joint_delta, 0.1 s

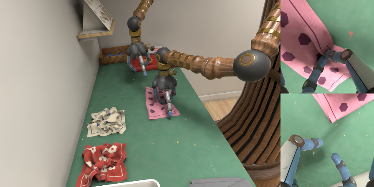R joints 32 85 -118 87 86 -62 46, 713 -169 138, 0 0 -100, 98 19 0, 39, tips 0 -29 178, 146 0 157, 0 30 178, -146 0 158. L joints 40 44 -98 93 43 -87 59, 591 75 18, 0 0 -100, -100 -1 0, 0, tips 0 9 178, 146 0 157, 0 -10 177, -140 0 160. Torso joints 482. Base. Camera 731 965 644, 0 -85 -52, -99 7 -10

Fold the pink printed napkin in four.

R500500500500500500500501i500500500m500500500r500500500 Lt500496498i496500502m500511493r500500500 B500500500
